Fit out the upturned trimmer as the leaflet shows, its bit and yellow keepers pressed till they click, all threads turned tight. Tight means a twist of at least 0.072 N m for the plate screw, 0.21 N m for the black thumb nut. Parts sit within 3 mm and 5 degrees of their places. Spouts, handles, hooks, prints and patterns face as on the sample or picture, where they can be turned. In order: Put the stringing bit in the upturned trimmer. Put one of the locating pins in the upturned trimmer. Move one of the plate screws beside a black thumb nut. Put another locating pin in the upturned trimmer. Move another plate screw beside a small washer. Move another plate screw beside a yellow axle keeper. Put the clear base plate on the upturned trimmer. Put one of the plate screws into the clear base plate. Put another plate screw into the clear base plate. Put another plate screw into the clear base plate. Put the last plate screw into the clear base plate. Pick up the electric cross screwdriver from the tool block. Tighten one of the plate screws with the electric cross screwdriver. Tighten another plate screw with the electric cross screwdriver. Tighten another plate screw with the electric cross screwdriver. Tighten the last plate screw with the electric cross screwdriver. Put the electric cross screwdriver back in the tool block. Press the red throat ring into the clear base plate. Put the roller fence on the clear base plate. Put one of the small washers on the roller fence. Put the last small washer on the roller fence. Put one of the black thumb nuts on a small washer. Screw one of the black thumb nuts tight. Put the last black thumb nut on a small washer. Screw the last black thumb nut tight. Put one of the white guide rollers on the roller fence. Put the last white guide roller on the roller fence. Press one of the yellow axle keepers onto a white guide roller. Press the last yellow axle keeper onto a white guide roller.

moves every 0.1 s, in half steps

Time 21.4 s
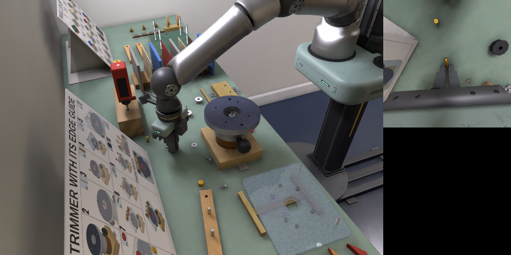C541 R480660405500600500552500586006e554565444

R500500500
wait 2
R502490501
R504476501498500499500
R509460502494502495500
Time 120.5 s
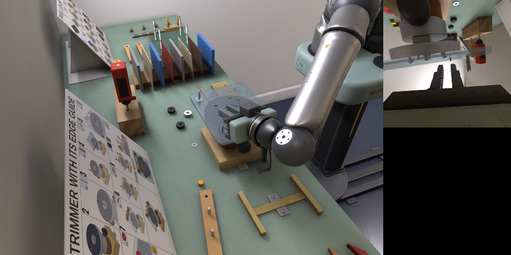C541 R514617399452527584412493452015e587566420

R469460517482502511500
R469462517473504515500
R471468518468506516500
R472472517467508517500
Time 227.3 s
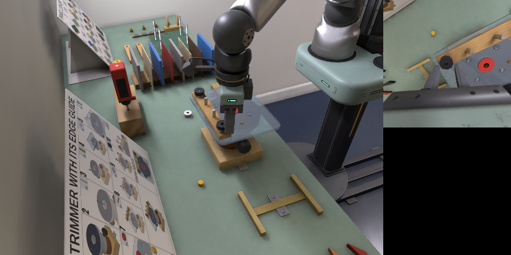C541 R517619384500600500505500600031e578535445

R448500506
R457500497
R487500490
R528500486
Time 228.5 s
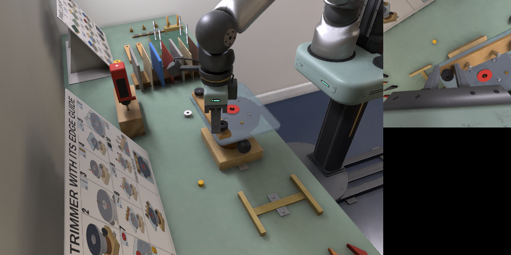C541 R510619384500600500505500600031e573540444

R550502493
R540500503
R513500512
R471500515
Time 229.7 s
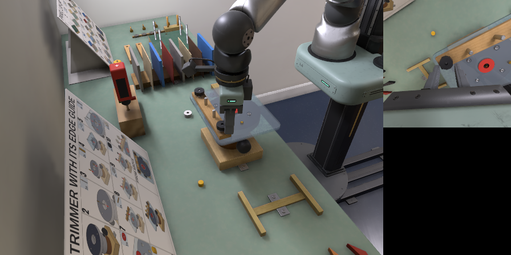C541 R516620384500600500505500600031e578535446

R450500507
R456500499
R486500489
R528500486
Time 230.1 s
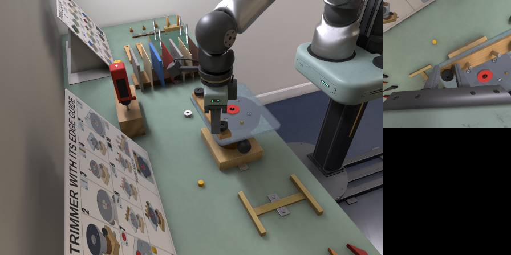C541 R509620384500600500506500600031e573540444

R550500493
R540500503
R512500511
R471500515
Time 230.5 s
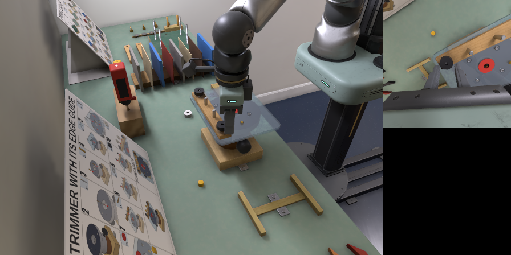C541 R516620384500600500505500600031e577535446

R451500508
R472500504
R507500498
R518500493
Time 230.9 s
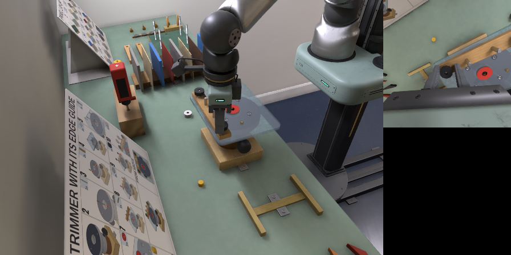C541 R512620384500600500505500600031e575537445

hold
hold
hold
R486500502
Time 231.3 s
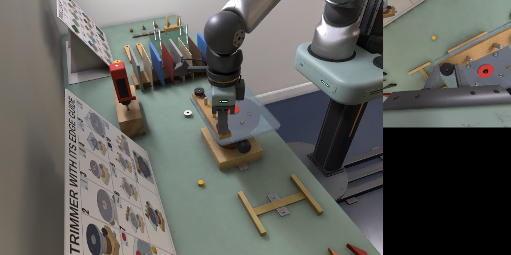C541 R513620384500600500506500600031e575537445

R474500501
R480502497
R499500492
R529500492
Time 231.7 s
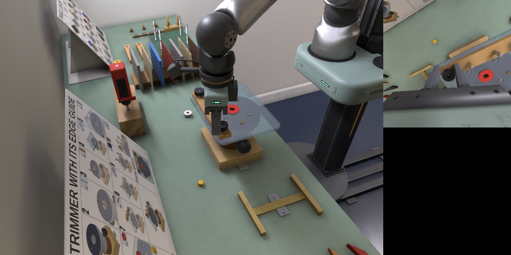C541 R509620383500600500505500600031e573540444

R551500496
R543498503
R513498512
R471500515
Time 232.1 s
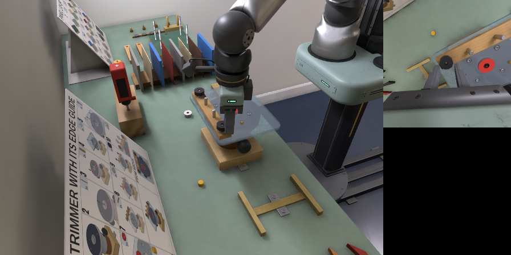C541 R517620384500600500505500600031e578535446

R448502506
R457502497
R487500490
R528500486
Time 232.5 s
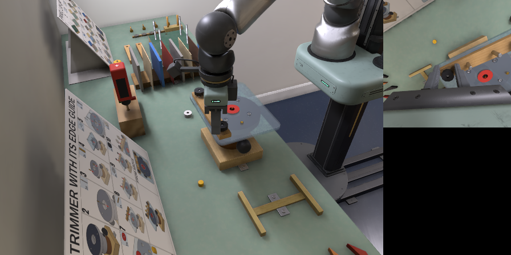C541 R510620384500600500505500600031e573540444

R550500493
R542500501
R512500514
R471500515
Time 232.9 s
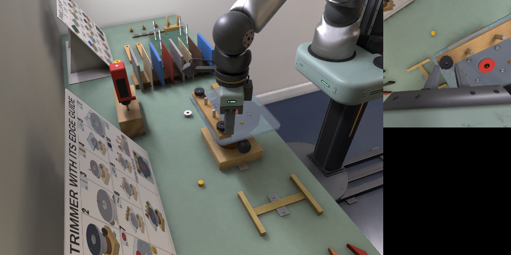C541 R517620384500600500505500600031e577535446

R448500506
R457500497
R487500490
R528500486
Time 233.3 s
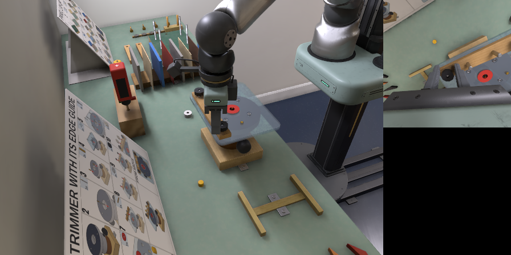C541 R509620384500600500505500600031e573540444

R550500493
R542500501
R513500512
R471500515
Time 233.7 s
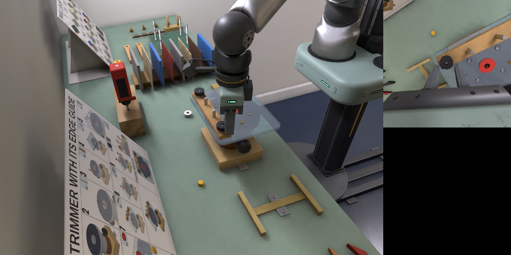C541 R517620384500600500505500600031e577535446

R448500506
R457500497
R487500490
R528500486
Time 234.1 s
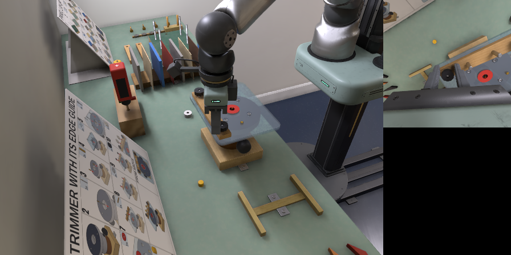C541 R510620384500600500506500600031e573540444

R550500493
R542500504e532472504
R513500512
R472500514
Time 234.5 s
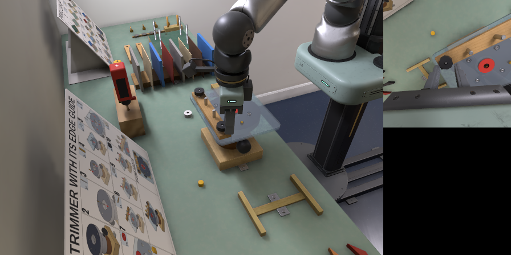C541 R517620384500600500505500600031e578535445

R448500506
R456500499
R486500489
R525500487
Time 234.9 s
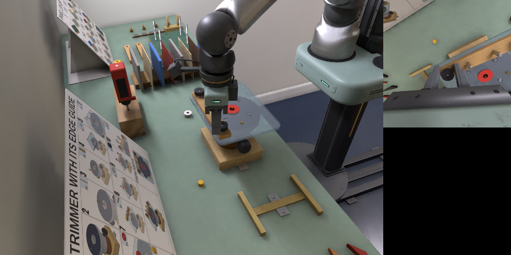C541 R510620384500600500505500600031e573540444

R549502495
R543500503
R513500512
R472500514
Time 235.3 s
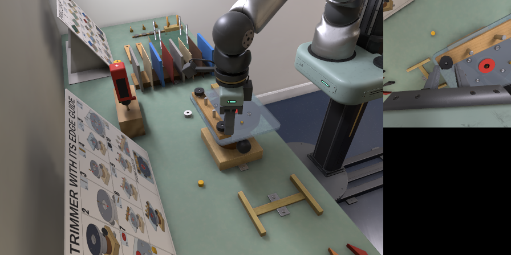C541 R517620384500600500505500600031e578535445

R451500508
R470500503
R506500495
R516500495
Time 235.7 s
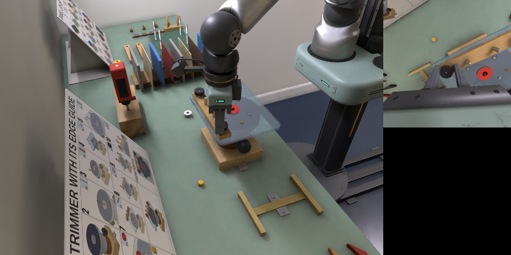C541 R512620384500600500505500600031e575538445

hold
hold
R500500500500500500469
hold
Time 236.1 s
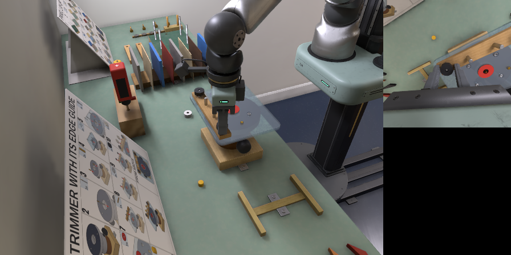C541 R513620384500600500505500600026e576537445

hold
hold
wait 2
R500500500500522500500
R500500500500544500500
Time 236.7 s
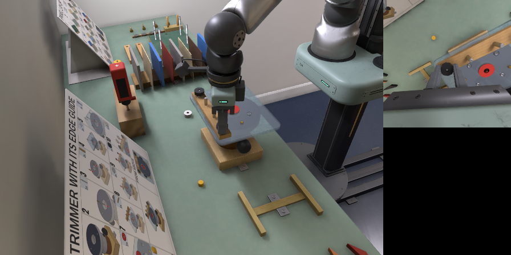C541 R513620384500600500512500599025e576537444

R500500500500552500500
R500500500500486500500
hold
R500500500500488500500
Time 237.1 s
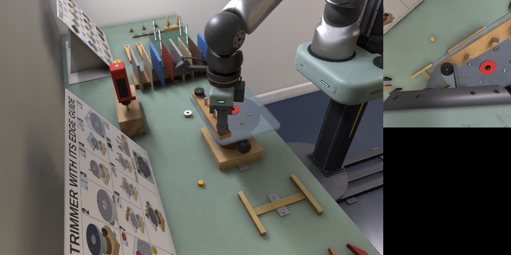C541 R513620384500600500516500599025e576537444

hold
hold
R500500500500506500500
R500500500500512500500
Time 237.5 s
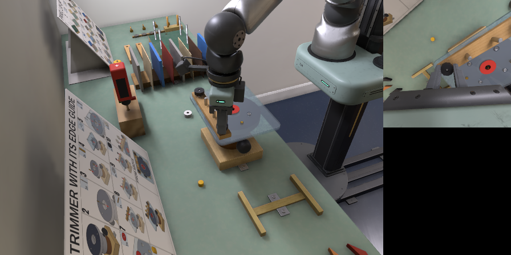C541 R513620384500600500518500598025e576537444

R500500500500510500500
hold
hold
R500500500500502500510
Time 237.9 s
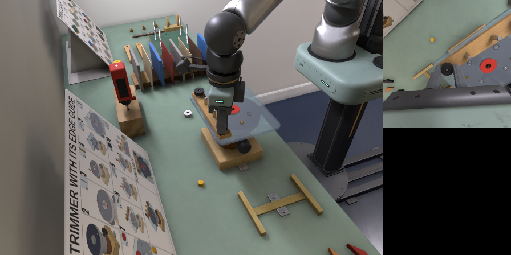C541 R513620384500600500521500598027e576537444

hold
hold
hold
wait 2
R500488500500500500503
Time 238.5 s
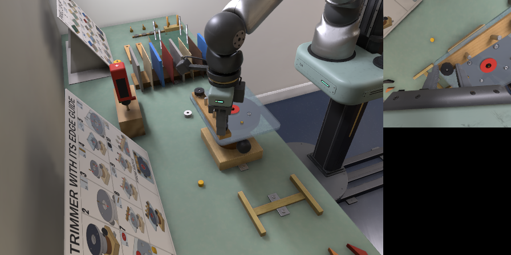C541 R513620384500600500521500598036e576537444

R499474502
R497462510
R495460526
R491470558
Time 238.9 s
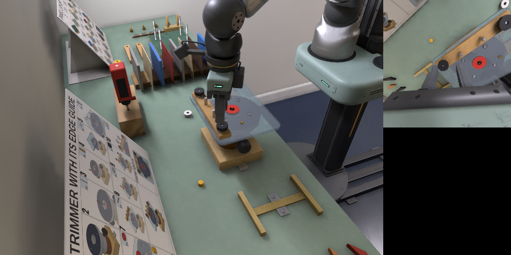C541 R512612388500600500521500598038e577534447

R485488586
R482496599500498500500
R481500601
R482500602
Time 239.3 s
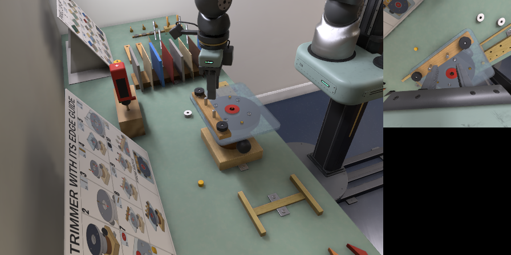C541 R508611410500600500520500598038e579525458

R482504599
R483512598500498500500
R482522597
R483536595
